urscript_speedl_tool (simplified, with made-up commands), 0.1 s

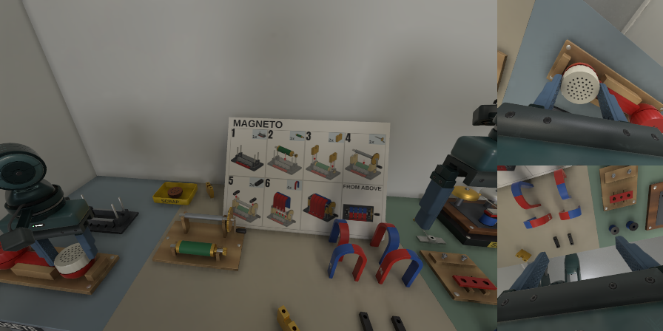R 314 209 210, 0 100 0, 99 0 -12, 110. L -359 360 272, 0 100 0, -98 0 -22, 58. Base. Camera 1240, 0 49 87, 100 0 0

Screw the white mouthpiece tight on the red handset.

right: speedl(in_tool([0.000, 0.000, 0.000, 0.00, 0.00, 0.00]), a=5)
right: rq_move(0)
left: speedl(in_tool([-0.005, -0.001, 0.000, 0.01, -0.02, -0.03]), a=5)
left: rq_move(88)
set_base([0.000, 0.000, 0.00])
